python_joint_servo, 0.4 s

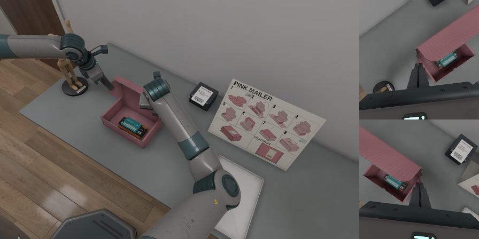R joints 57 20 -66 96 48 -88 39, 668 -32 182, 30 15 -94, 43 -90 0, 2. L joints 64 45 -75 100 63 -71 26, 672 233 183, 29 -16 -94, -47 -88 0, 2. Torso joints 827. Base. Camera 239 -290 918, 51 19 -84, 48 -87 10
right.servo_j([0.997, 0.356, -1.150, 1.676, 0.831, -1.529, 0.683])
right.gripper.move(0.002)
left.servo_j([1.115, 0.790, -1.317, 1.750, 1.097, -1.243, 0.456])
left.gripper.move(0.002)
torso.move(0.827)
base.move(0.000, 0.000, 0.000)

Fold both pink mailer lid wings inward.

right.servo_j([0.959, 0.202, -1.177, 1.671, 0.575, -1.747, 1.315])
right.gripper.move(0.000)
left.servo_j([1.015, 0.677, -1.240, 1.867, 0.781, -1.496, 1.188])
left.gripper.move(0.000)
